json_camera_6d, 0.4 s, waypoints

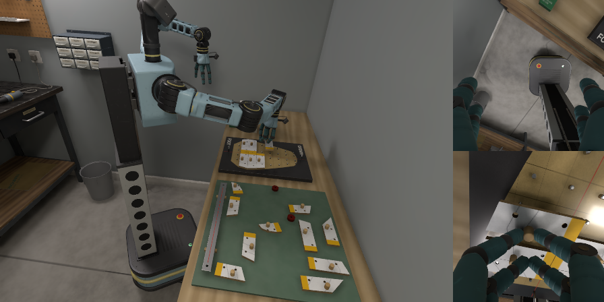R 193 -60 1229, -19 84 51, 15 54 -83, 9, tips 19 -12 131, 19 13 131, -19 7 130, -19 -6 130. L -132 -402 1341, -5 84 53, 40 51 -76, 112, tips 19 66 131, 19 -66 131, -19 -66 131, -19 66 131. Base. Camera 678, 5 -84 -54
{"right": {"position": [0.193, -0.060, 1.229], "rotation": [0.970, 0.082, 0.230, 0.151, 0.536, -0.831], "gripper": 0.009, "thumb": [0.019, -0.012, 0.131], "index": [0.019, 0.013, 0.131], "middle": [-0.019, 0.007, 0.130], "ring": [-0.019, -0.006, 0.130]}, "left": {"position": [-0.132, -0.402, 1.341], "rotation": [0.913, -0.178, 0.367, 0.405, 0.506, -0.762], "gripper": 0.112, "thumb": [0.019, 0.066, 0.131], "index": [0.019, -0.066, 0.131], "middle": [-0.019, -0.066, 0.131], "ring": [-0.019, 0.066, 0.131]}, "base": [0.000, 0.000, 0.000]}

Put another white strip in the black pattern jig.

{"right": {"position": [0.194, -0.055, 1.231], "rotation": [0.974, 0.085, 0.212, 0.134, 0.538, -0.832], "gripper": 0.000, "thumb": [0.019, -0.008, 0.130], "index": [0.019, 0.006, 0.129], "middle": [-0.019, 0.003, 0.128], "ring": [-0.019, -0.003, 0.128]}, "left": {"position": [-0.131, -0.402, 1.341], "rotation": [0.913, -0.179, 0.366, 0.404, 0.508, -0.761], "gripper": 0.112, "thumb": [0.019, 0.066, 0.131], "index": [0.019, -0.066, 0.131], "middle": [-0.019, -0.066, 0.131], "ring": [-0.019, 0.066, 0.131]}, "base": [0.000, 0.000, 0.000]}
